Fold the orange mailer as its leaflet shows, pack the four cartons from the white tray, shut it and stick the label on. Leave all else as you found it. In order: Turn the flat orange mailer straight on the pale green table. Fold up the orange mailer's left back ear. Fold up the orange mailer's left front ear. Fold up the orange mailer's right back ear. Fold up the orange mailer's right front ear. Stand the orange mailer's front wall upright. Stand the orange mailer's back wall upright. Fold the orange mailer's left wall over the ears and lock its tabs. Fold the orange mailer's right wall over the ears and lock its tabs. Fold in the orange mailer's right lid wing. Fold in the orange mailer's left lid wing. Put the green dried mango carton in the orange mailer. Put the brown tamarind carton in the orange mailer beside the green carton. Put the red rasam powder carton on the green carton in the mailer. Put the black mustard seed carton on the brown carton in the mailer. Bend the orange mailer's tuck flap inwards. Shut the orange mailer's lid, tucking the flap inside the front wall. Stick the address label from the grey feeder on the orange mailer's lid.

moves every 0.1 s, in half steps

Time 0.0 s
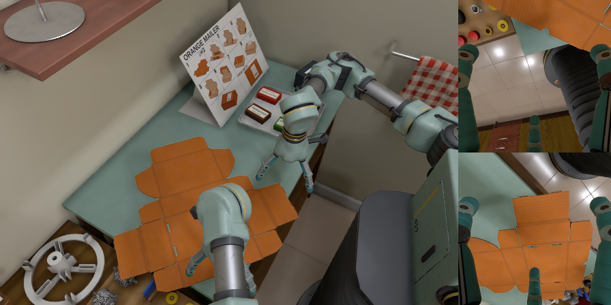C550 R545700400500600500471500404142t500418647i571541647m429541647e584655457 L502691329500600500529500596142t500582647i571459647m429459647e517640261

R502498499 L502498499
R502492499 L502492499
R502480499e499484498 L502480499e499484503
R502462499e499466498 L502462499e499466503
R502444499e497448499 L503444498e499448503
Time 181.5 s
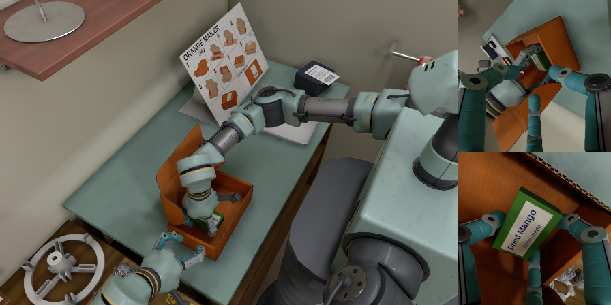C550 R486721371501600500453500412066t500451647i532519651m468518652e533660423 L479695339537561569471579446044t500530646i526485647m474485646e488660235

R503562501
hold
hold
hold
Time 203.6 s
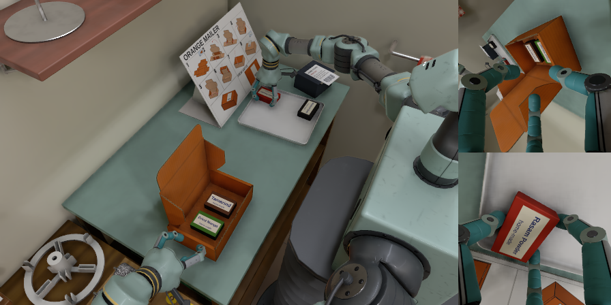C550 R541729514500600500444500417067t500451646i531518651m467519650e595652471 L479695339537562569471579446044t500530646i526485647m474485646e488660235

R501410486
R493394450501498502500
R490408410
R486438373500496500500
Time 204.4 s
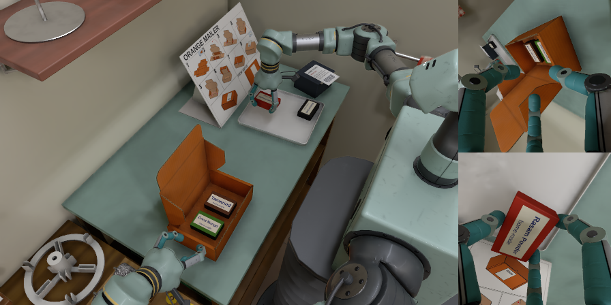C550 R536712483500600501446501416067t500451646i531518651m467519650e606644474 L479695339537562569471579446044t500530646i526485647m474485646e488660235

R480484341498496501500
R480484341
R480484341500496500500
R480484341
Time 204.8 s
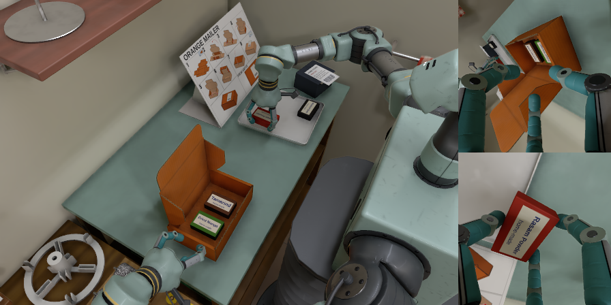C550 R533710460500600501447500415067t500451646i531518651m467519650e603645473 L479695339537562569471579446044t500530646i526485647m474485646e488660235

R480484341499496498500
R480484341
R480486341e408516479
R480486341498496501500e399516473
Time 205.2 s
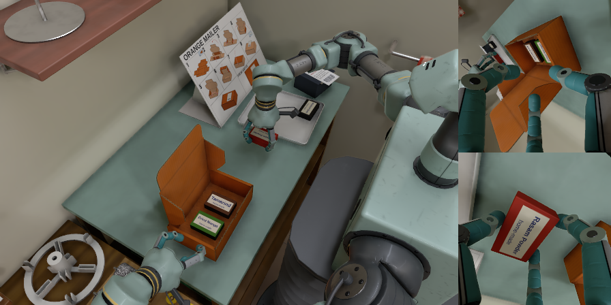C550 R530708436500600500449501414067t500451646i531518651m467519650e592648471 L479695339537562569471579446044t500530646i526485647m474485646e488660235

R479486342
R473486345
R462486350500498500500
R446490355500496500500
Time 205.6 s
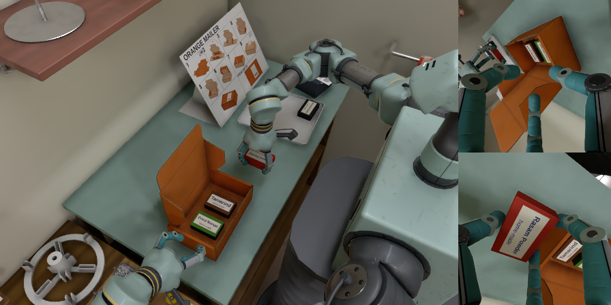C550 R525706412500600500450500413066t500451646i531518651m467519650e574651465 L479695339537562569471579446044t500530646i526485647m474485646e488660235

R431494360
R417498368
R405500375498498501500
R395502386498498501500
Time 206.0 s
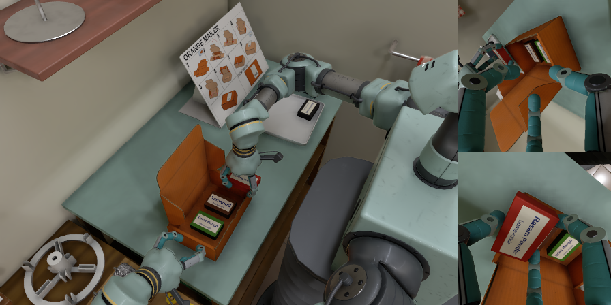C550 R512706392500600500451500413066t500451646i531518651m467519650e553653452 L479695339537561569471579446044t500530646i526485647m474485646e488660235

R389504392498496501500
R385506397
R386514401
R403542418
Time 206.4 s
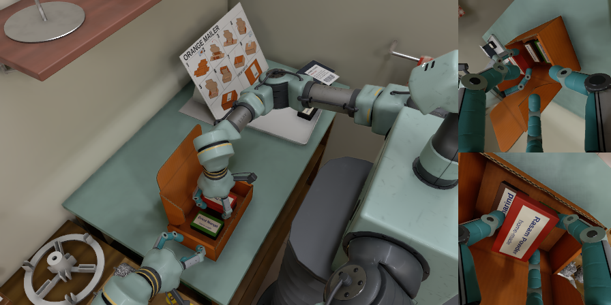C550 R494708376501600500452500412066t500451646i531518651m467519650e538653435 L479695339537561569471579446044t500530646i526485647m474485646e488660235

R428574439501498502500
R459590464
R482586483
R495558496
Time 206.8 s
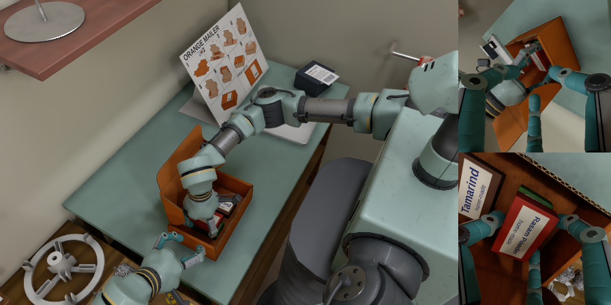C550 R486721370501600500453501412067t500451646i531518651m467519650e533659423 L479695339537561569471579446044t500530646i526485647m474485646e488660235

hold
R503510501
hold
hold
hold
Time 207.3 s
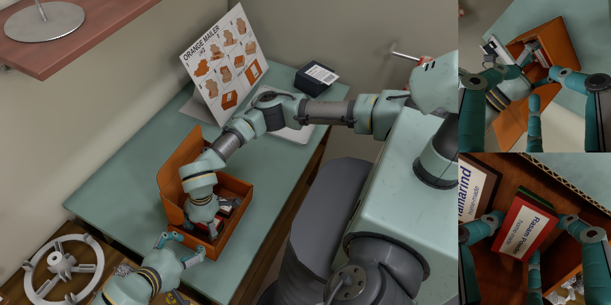C550 R486723370500600500453500412066t500450646i531518651m467518650e533662423 L479695339537561569471579446044t500530646i526485647m474485646e488660235

Rt500491500i504502500m498501500
Ri505503500m496502500
Rt500491499i506503500m495503500
Rt500493500i503502500m498502500
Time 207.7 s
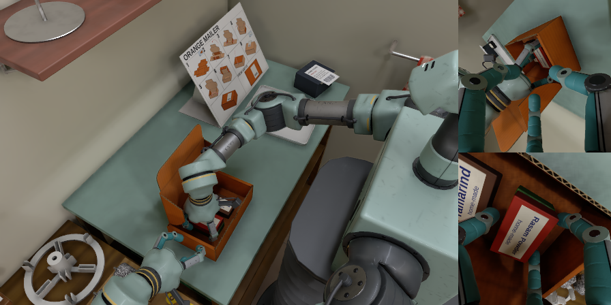C550 R486724370500600500453500412077t500442646i535520651m464520650e533662423 L479695339537561569471579446044t500530646i526485647m474485646e488660235

Rt500497500i503502499m498502499
Rt500500501m498502499
Ri503502499
Ri503502499m497502499
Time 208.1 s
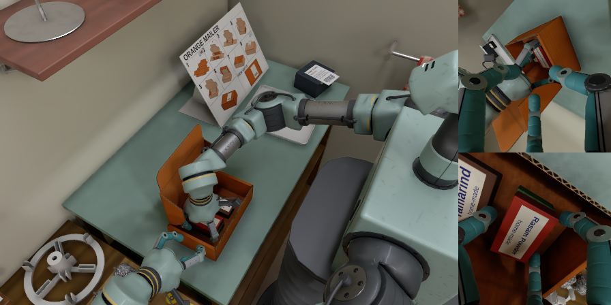C550 R486724370500600500453500412084t500440647i539522650m461522649e533662423 L479695339537561569471579446044t500530646i526485647m474485646e488660235

Rm498501499
Ri502502499
Ri501501499m500500499
hold
Ri500500499m501500499
Ri499499499m501499499
Rm501499499
Ri499499499m502499499
Ri498499499
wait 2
R505452504
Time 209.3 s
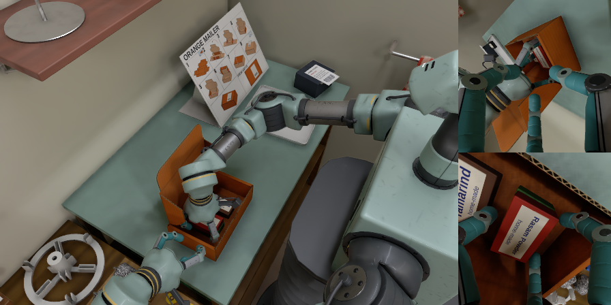C550 R486723370500600500453500412082t500440647i538522647m463521647e533662423 L479695339537561569471579446044t500530646i526485647m474485646e488660235

R510412508500502500500
R534392529498512501500
R565408552500522500500
R595438575500532500500
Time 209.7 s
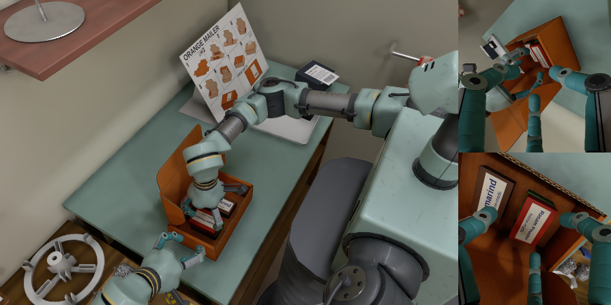C550 R491710375500600500448500415082t500440647i538522647m463521647e534655428 L479695339538561569471579446044t500530646i526485647m474485646e488660235

R611462589500538500500
R618480597500542500500
R620488600499542498500
R614492606499544498500
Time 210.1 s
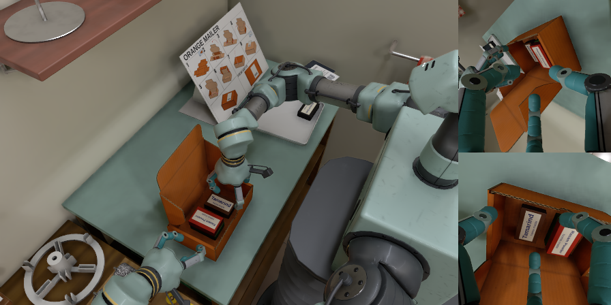C550 R508706389499600500431500428082t500440647i538522647m463521647e546655445 L479695339537561569471579446044t500530646i526485647m474485646e488660235

R606492613499544498500
R599496620502546499500
R593498626502546499500
R588500629502546499500
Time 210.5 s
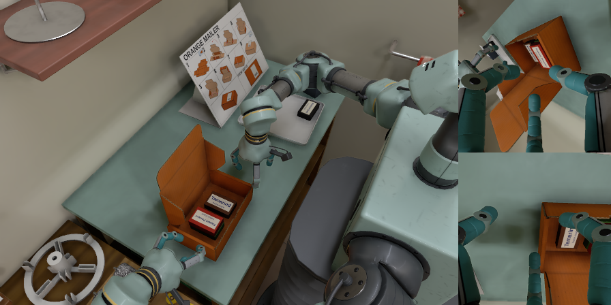C550 R523706407500600500416500446082t500440647i538522647m463521647e565656459 L479695339537561569471579446044t500530646i526485647m474485646e488660235

R583502632500546500500
R581504633500546500500
R580506634500546500500
R580508634500546500500
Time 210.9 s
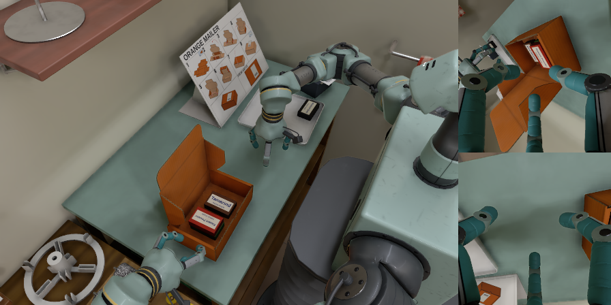C550 R535707427500600500405500468082t500440647i538522647m463521647e588656469 L479695339537561569471579446044t500530646i526485647m474485646e488660235

R580508634502546499500
R580508634502546499500
R580506634502546499500
R580506634500548500500
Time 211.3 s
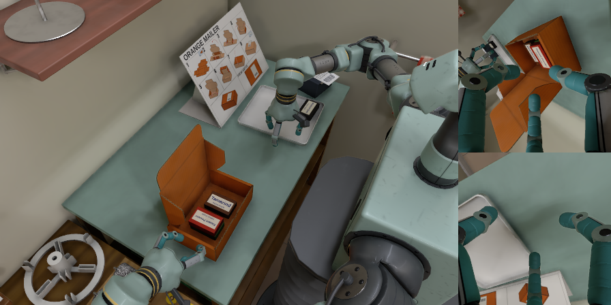C550 R547708448500600500400500492082t500440647i538522647m463521647e610653472 L479695339537561569471579446044t500530646i526485647m474485646e488660235

R580506634500548500500
R580508634500548500500
R580508634500546500500
R578508633502546499500
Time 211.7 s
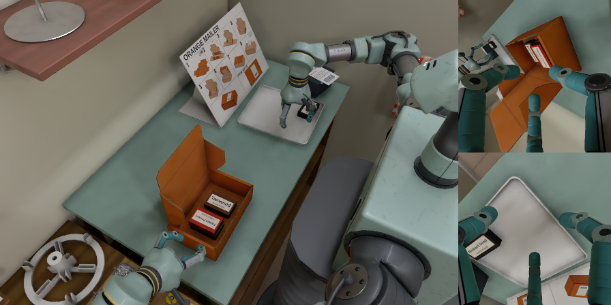C550 R558710468500600499401500517082t500440647i538522647m463521647e627649472 L479695339537562569471579446044t500530646i526485647m474485646e488660235

R578506633502546499500
R578506633502546499500
R577508631501546502500
R571524621501542502500
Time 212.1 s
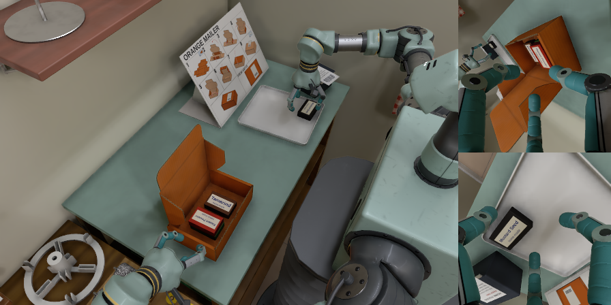C550 R570712488500600499408500540082t500440647i538522647m463521647e636644470 L479695339537562569471579446044t500530646i526485647m474485646e488660235

R564540604503538501500
R544538572502526499500
R527524540
hold
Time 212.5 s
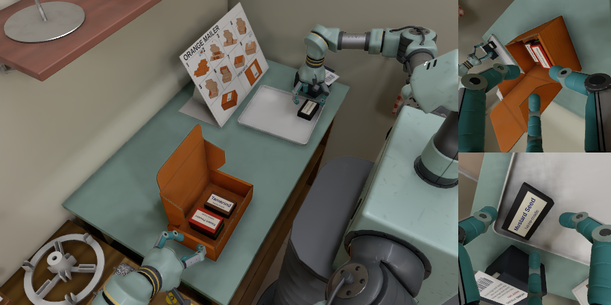C550 R576717500500600500415500552082t500440647i538522647m463521647e639644469 L479695340537562569471579446044t500530646i526485647m474485646e488660235

hold
hold
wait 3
R500498496
hold
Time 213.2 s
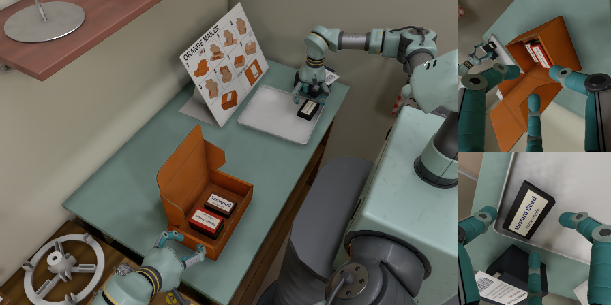C550 R576717500500600500415500553082t500440647i538522647m463521647e639644469 L479695339537562569471579446044t500530646i526485647m474485646e488660235

hold
hold
hold
R496526500
R492554502
